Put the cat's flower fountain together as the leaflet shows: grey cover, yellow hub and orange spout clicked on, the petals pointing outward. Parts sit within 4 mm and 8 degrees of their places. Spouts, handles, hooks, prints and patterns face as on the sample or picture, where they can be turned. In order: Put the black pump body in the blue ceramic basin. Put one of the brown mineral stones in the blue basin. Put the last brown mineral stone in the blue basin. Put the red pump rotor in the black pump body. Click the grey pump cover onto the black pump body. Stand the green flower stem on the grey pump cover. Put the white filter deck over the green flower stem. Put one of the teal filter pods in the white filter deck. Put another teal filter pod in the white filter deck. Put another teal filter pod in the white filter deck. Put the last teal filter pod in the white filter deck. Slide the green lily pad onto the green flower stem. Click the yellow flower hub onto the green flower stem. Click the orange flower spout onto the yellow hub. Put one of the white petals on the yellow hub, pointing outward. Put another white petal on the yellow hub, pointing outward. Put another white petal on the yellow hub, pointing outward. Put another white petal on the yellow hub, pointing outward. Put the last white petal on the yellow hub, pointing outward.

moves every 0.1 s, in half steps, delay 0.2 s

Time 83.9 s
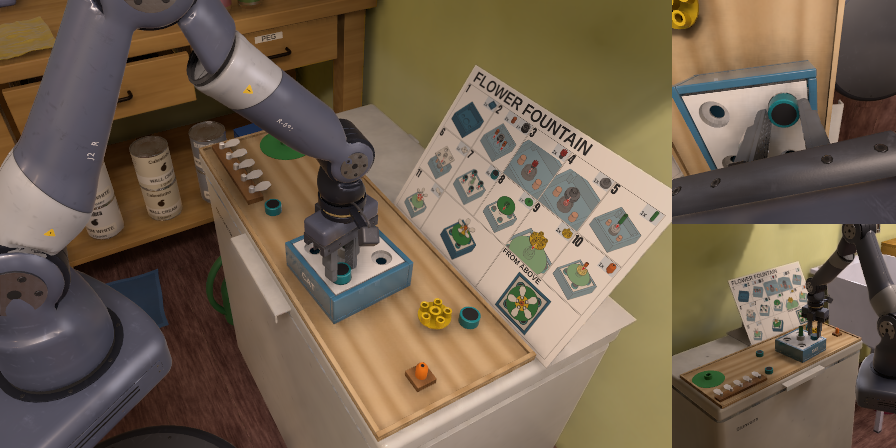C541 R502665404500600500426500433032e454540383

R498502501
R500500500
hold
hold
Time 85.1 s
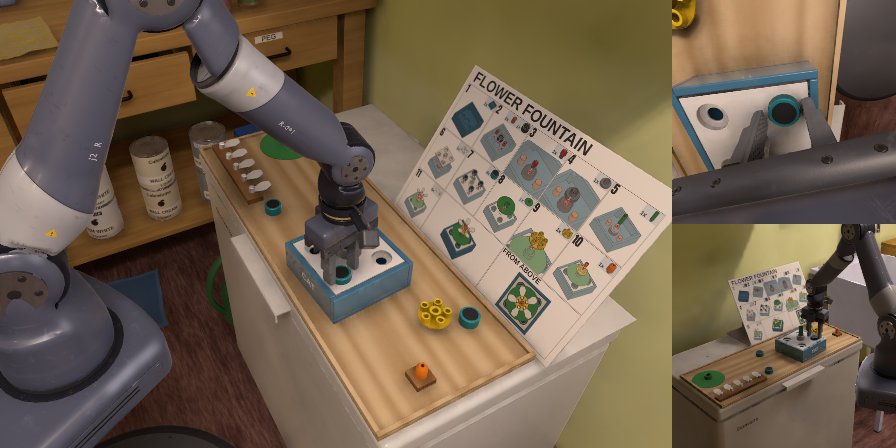C541 R502666404500600500426500433040e454541383

R579472469500490500500
R597498468500488500509
R606520470500488500500
R605530474500488500500
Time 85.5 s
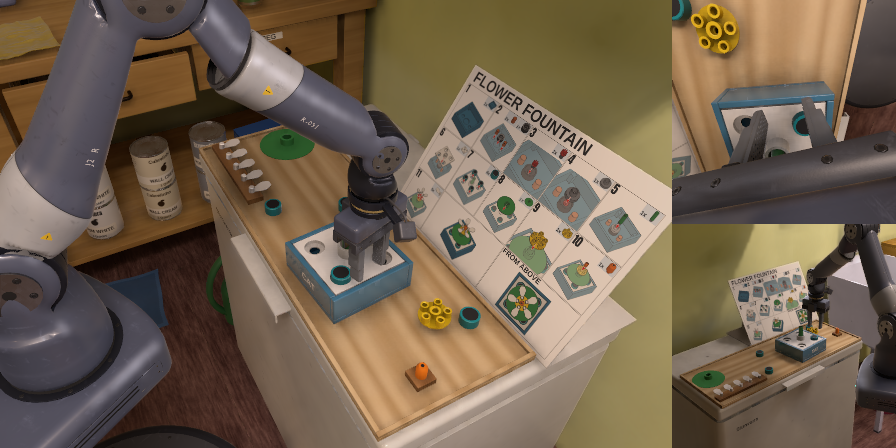C541 R515660399500600500430500429040e456541380

R604538479500488500500
R601544482499488498500
R590544489499486498500
R577538494499486498500
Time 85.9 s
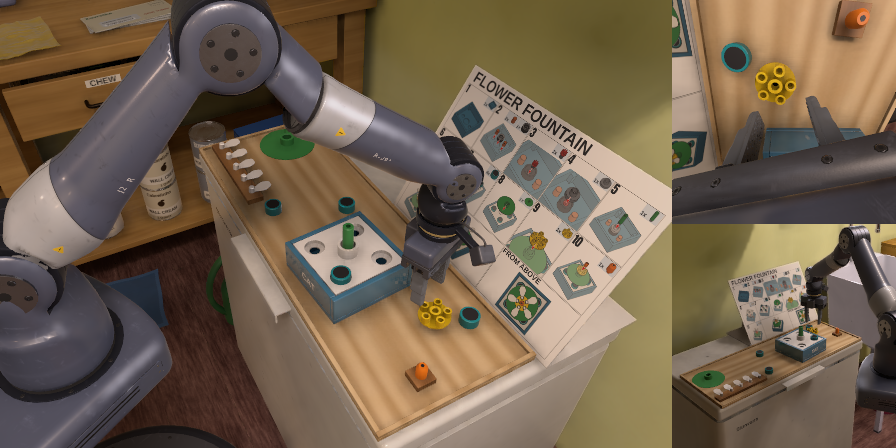C541 R539667394499600500437500422049e472554378

R555528498501488498500
R535518499501492498500
R515508500500496500500
R502502501
